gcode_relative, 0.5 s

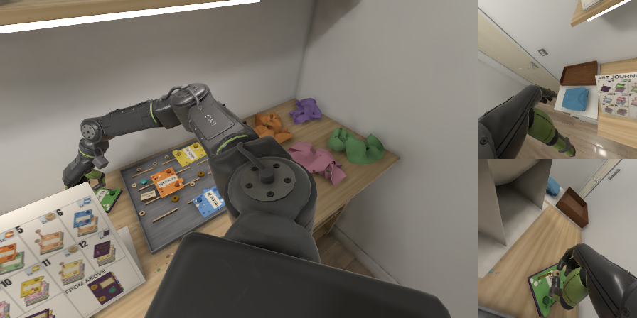R 589 -342 83, 1 -2 -100, 70 72 0, 4, tips 18 32 106, 18 60 108, 7 43 68, -10 41 60, -22 40 54. L 498 222 524, 0 0 -100, -100 0 0, 96, tips 15 12 123, 21 -106 124, 4 -106 125, -13 -107 122, -28 -104 102. Base. Head -75 45. Camera 45 -79 620, 18 -69 -70, -97 -26 0

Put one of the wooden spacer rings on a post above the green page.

T1 G91 G1 X1.8 Y3.6 Z-0.8 A0.0 B0.0 C0.0 S1.2
T1 M100 (thumb) 0.3 1.9 -0.2
T1 M100 (middle) 0.0 1.0 -1.0
